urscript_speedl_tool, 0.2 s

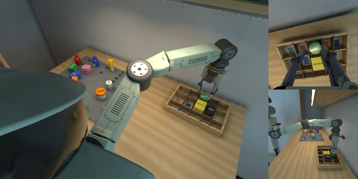R 363 589 559, 0 100 0, 71 0 -70, 51. Base. Camera 677, 0 71 70, 100 0 0

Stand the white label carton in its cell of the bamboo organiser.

speedl(in_tool([-0.111, -0.146, -0.086, 0.00, 0.01, 0.19]), a=5)
rq_move(104)
set_base([0.000, 0.000, 0.00])
